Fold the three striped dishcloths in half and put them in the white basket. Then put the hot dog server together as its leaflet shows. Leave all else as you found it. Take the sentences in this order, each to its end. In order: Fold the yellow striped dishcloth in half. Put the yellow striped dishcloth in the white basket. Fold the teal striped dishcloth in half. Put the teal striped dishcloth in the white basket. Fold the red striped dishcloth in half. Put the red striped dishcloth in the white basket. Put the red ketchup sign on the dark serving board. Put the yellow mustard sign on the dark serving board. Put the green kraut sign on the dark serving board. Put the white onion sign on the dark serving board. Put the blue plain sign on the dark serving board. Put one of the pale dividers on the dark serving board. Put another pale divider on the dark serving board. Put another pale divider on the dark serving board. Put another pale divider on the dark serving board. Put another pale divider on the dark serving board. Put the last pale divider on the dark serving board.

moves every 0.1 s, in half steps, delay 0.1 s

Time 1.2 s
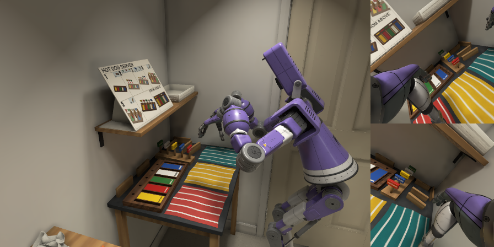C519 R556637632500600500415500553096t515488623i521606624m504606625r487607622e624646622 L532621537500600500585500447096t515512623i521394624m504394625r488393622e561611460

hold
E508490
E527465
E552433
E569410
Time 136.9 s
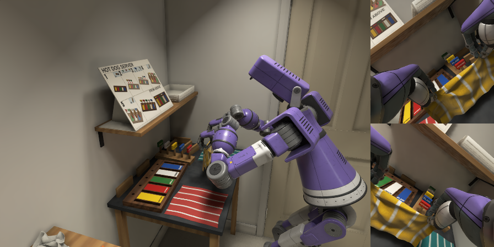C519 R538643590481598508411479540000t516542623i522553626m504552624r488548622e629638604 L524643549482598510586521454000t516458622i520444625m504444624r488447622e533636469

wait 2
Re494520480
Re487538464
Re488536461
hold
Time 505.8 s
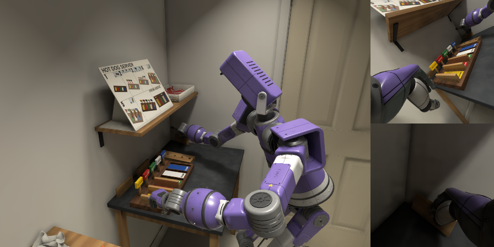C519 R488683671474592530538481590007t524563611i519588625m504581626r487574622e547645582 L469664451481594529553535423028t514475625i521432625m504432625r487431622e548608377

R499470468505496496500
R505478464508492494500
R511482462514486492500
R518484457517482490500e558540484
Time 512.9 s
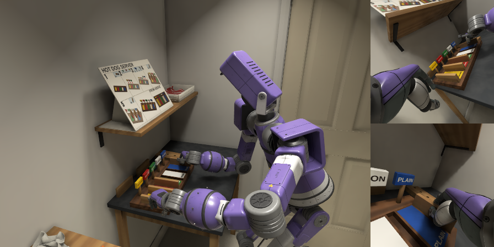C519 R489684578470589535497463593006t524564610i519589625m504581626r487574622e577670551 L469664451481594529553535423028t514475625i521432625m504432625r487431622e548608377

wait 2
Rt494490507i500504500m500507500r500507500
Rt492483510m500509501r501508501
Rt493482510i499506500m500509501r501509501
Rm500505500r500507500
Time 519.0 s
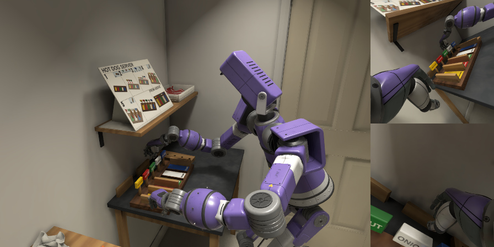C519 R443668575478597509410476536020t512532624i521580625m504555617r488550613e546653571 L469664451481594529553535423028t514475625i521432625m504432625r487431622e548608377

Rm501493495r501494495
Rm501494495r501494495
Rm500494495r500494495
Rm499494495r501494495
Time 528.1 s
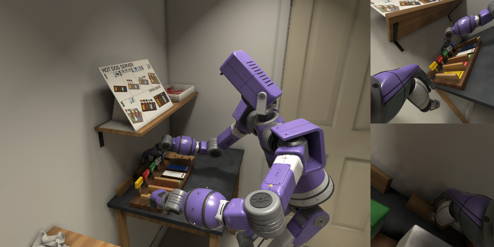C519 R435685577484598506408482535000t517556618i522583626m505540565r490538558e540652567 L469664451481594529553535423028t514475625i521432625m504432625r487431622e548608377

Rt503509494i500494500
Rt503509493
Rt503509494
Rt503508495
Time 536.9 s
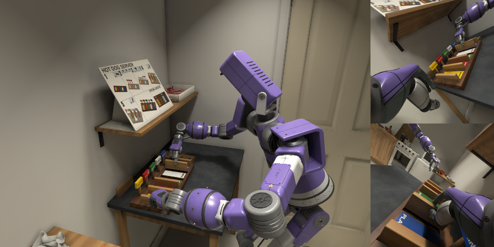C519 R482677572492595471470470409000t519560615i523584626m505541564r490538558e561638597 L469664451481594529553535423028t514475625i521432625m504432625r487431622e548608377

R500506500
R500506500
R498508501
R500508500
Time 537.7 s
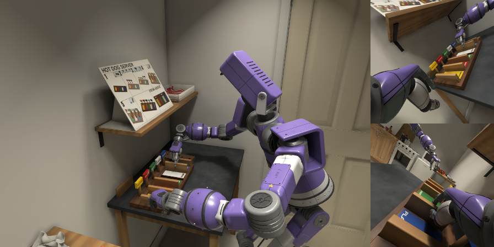C519 R481680572492595471470470409000t519560615i523584626m505541564r490538558e560639596 L469664451481594529553535423028t514475625i521432625m504432625r487431622e548608377

R500506500
R500506500
R500508500
R500508500
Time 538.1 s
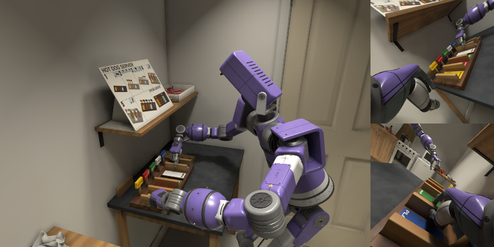C519 R482681572492595471470470409000t519560615i523584626m505541564r490538558e560639595 L469664451481594529553535423028t514475625i521432625m504432625r487431622e548608377

R500506500
R500504500
R500504500
R500504500
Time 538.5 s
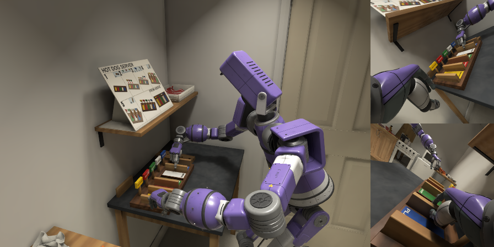C519 R481683572492595471470470409000t519560615i523584626m505541564r490538558e560640595 L469664451481594529553535423028t514475625i521432625m504432625r487431622e548608377

R500504500
hold
hold
Rt501489506i500505500
Rt500482509i500507500
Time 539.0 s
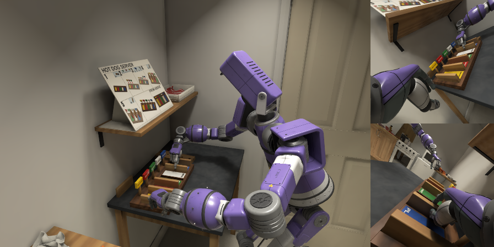C519 R481683572491595471470470409000t520560614i523585626m505541564r490538558e560640595 L469664451481594529553535423028t514475625i521432625m504432625r487431622e548608377

Rt501485507i500509500
Rt500493502i500503500
Rt500500499i499500499
Rt499501500i499500500
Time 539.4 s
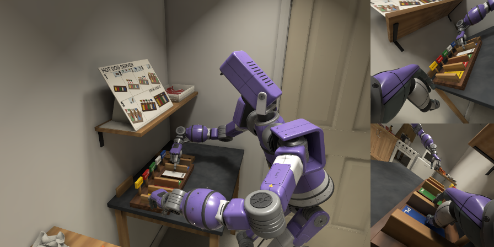C519 R482683572492595471470470409007t520544622i523592626m505540564r490538558e560640595 L469664451481594529553535423028t514475625i521432625m504432625r487431622e548608377

Ri499499500
Rt499500501i499498500
Ri499499500
Ri499499500
Ri500499499
Ri500500499
R500498500i500500499
R500484500
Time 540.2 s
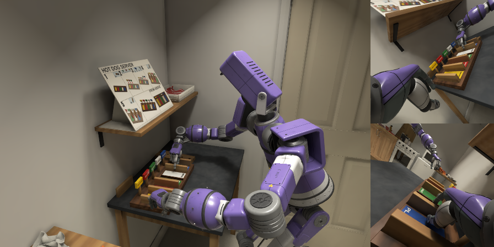C519 R481683572492595471470470409005t519545622i521590625m505540564r490538558e560640595 L469664451481594529553535423028t514475625i521432625m504432625r487431622e548608377

R500466500
R500450500
R500442500
R499446498498504501500
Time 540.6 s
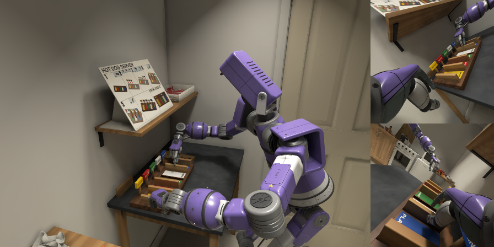C519 R481673572491595471470470409005t519545622i521590625m505540564r490538558e561637597 L469664451481594529553535423028t514475625i521432625m504432625r487431622e548608377

R498458494498508501500
R493464488497514502500e514490512
R487466482497520502500
R485472479497524502500
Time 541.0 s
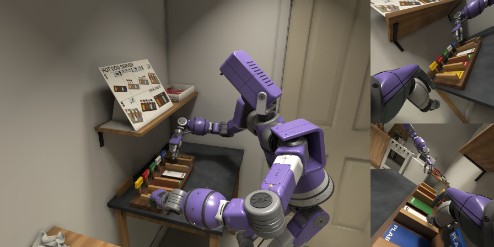C519 R480665570487595471462468413005t519545622i521590625m505540564r490538558e564635600 L469664451481594529553535423028t514475625i521432625m504432625r487431622e548608377

R484474475497530502500
R480476470495534504500
R479478468495536504500
R478482467495538504500
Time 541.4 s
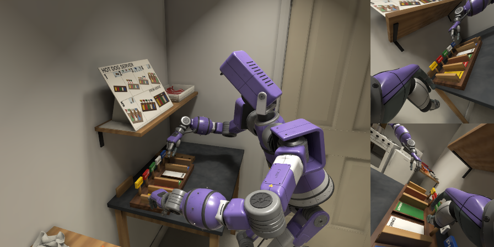C519 R476660565480594472445466424005t519545622i521590625m505540564r490538558e568636600 L469664451481594529553535423028t514475625i521432625m504432625r487431622e548608377

R476484468497536502500
R476488468497534502500
R476490468497534502500
R477494469498532501500
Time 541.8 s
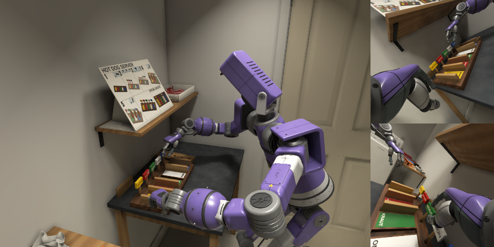C519 R470657557470593478425463445005t519545622i521590625m505540564r490538558e570637600 L469664451481594529553535423028t514475625i521432625m504432625r487431622e548608377

R476494471501530502500
R474494472501530502500
R473494473501528502500
R470496473501530502500
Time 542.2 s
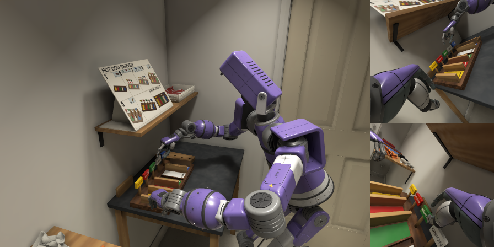C519 R465655552466593484417462460005t519545622i521590625m505540564r490538558e568640597 L469664451481594529553535423028t514475625i521432625m504432625r487431622e548608377

R468496474501532502500
R465494473501530502500
R464496475503530500500
R464498475503530500500
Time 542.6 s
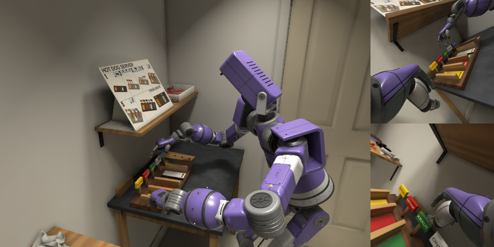C519 R456654545463593494409462482005t519545622i521590625m505540564r490538558e557650584 L469664451481594529553535423028t514475625i521432625m504432625r487431622e548608377

R464496475501528502500
R460496473500528500500
R458498474500528500500
R455498473498528501500
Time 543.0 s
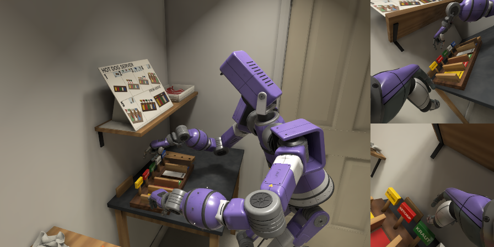C519 R448654540462593502407462502005t519545622i521590625m505540564r490538558e547654571 L469664451481594529553535423028t514475625i521432625m504432625r487431622e548608377

R454500472497526500500
R450506470495526496500
R445516469494526492500
R437528469495526486500
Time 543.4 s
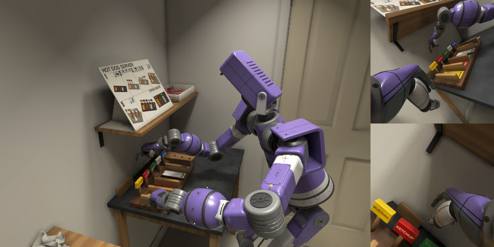C519 R437655534466594506409466522005t519545622i521590625m505540564r490538558e536653556 L469664451481594529553535423028t514475625i521432625m504432625r487431622e548608377

R436538470497524482500
R443546473497520482500e445460446
R452550479498512487500e457458472
R464554489497506490500e471468484
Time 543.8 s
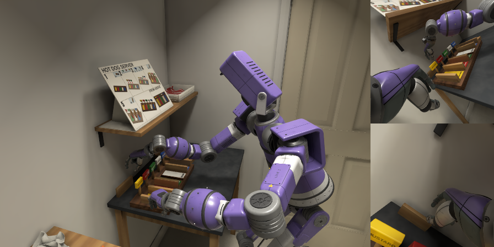C519 R425665528480598508409478536005t519545622i521590625m505540564r490538558e524645544 L469664451481594529553535423028t514475625i521432625m504432625r487431622e548608377

R476550495497504492500
R484542499
R490530500499500498500
R497516500
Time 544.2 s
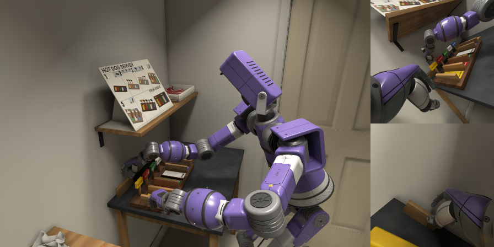C519 R421674527484598507409482538005t519545622i521590625m505540564r490538558e522642541 L469664451481594529553535423028t514475625i521432625m504432625r487431622e548608377

hold
hold
hold
R498502501
R496502501
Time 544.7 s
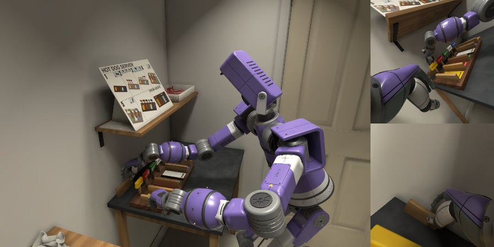C519 R421674527484598506409482538005t519545622i521590625m505540564r490538558e522642541 L469664451481594529553535423028t514475625i521432625m504432625r487431622e548608377

R496502501
R494504502
R491506502
R491508502
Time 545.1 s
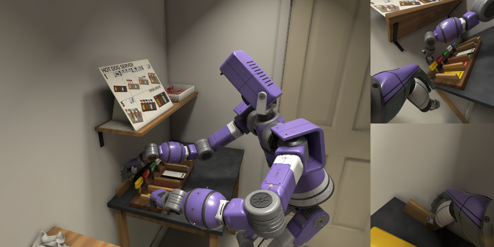C519 R420675527484598506409482538005t519545622i521590625m505540564r490538558e521641540 L469664451481594529553535423028t514475625i521432625m504432625r487431622e548608377

R494510502
R494508502
R496508501
R497508500
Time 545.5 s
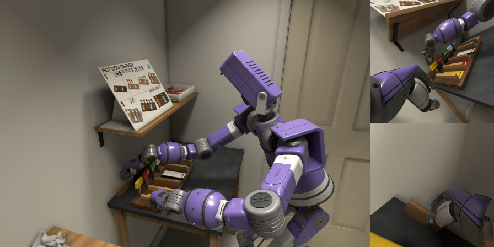C519 R418677528484598506409482538005t519545622i521590625m505540564r490538558e520640540 L469664451481594529553535423028t514475625i521432625m504432625r487431622e548608377

R498510501
R498510501
R498510501
R499510498
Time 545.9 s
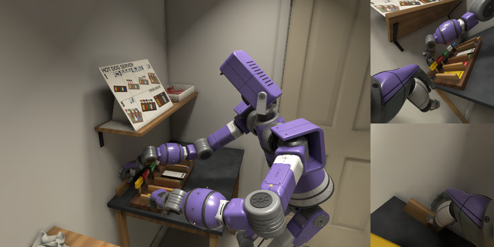C519 R418679528484598506409482538005t519545622i521590625m505540564r490538558e520640539 L469664451481594529553535423028t514475625i521432625m504432625r487431622e548608377

R499510498
R500510500
R500510500
R500512500
